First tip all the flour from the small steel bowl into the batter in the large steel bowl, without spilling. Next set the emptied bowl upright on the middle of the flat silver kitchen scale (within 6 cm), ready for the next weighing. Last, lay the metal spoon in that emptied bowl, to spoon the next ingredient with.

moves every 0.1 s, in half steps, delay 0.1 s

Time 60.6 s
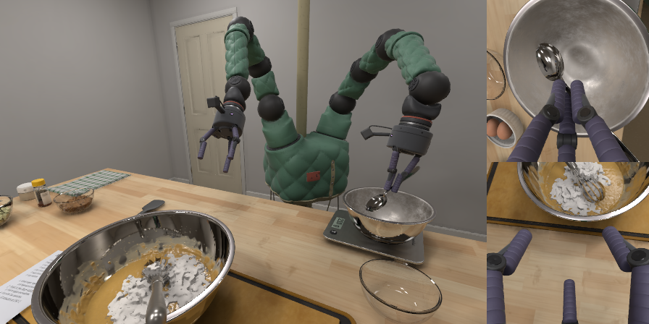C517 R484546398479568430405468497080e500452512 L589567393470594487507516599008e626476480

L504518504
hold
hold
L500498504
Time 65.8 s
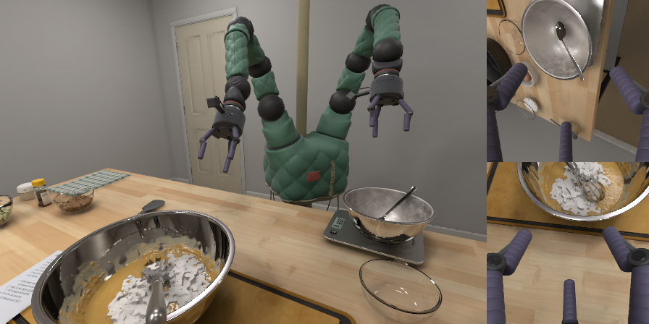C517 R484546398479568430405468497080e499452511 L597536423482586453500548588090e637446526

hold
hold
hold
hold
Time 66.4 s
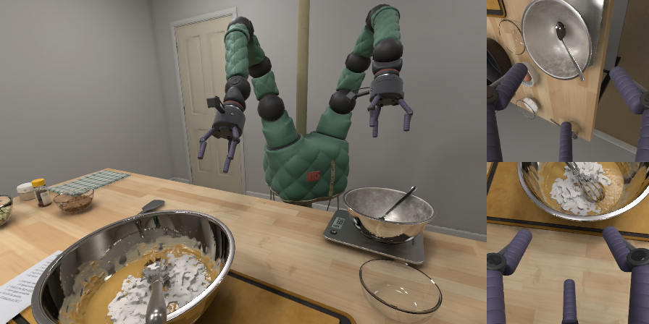C517 R484546398479568430405468497080e499452511 L597536423482586453500547588090e637446526

done
